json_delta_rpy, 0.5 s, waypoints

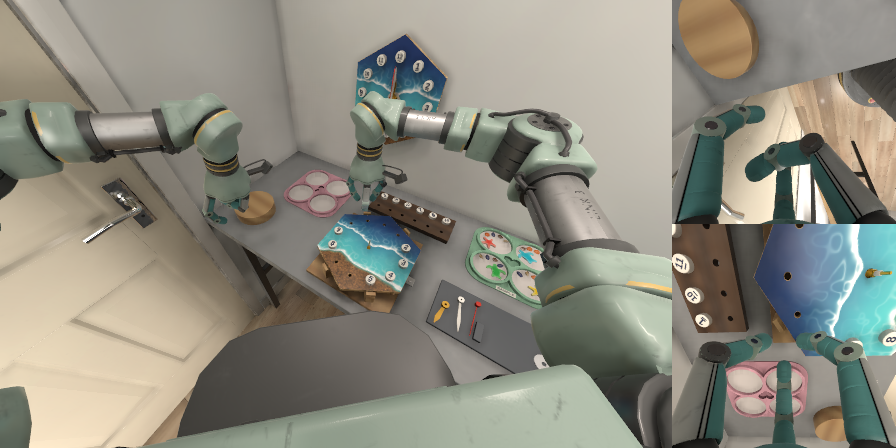R 560 -164 112, 0 -3 -100, -28 96 -3, 32, tips 0 -24 147, 21 12 147, -20 12 146. L 519 177 151, 10 16 -98, -49 -85 -19, 46, tips 0 -28 102, 28 -16 147, -28 -16 147. Base. Camera 104 -11 559, 64 -10 -76, -15 -99 0

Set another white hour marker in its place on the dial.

{"right": {"position": {"x": 70.3, "y": -131.3, "z": -45.6}, "rotation": {"roll": 0.0, "pitch": -0.5, "yaw": 29.6}, "grip": 0.23, "thumb": {"thumb_x": 0.0, "thumb_y": -0.4, "thumb_z": 0.0}, "index": {"index_x": 0.8, "index_y": 0.6, "index_z": 0.1}, "middle": {"middle_x": -1.1, "middle_y": 0.7, "middle_z": -0.1}}, "left": {"position": {"x": 0.3, "y": -0.8, "z": 0.0}, "thumb": {"thumb_x": 0.0, "thumb_y": 0.1, "thumb_z": -0.5}, "index": {"index_x": -0.2, "index_y": -0.4, "index_z": -0.1}, "middle": {"middle_x": 0.1, "middle_y": -0.7, "middle_z": 0.3}}, "base": {"forward": -0.1, "left": 0.0, "turn_left": 0.0}}
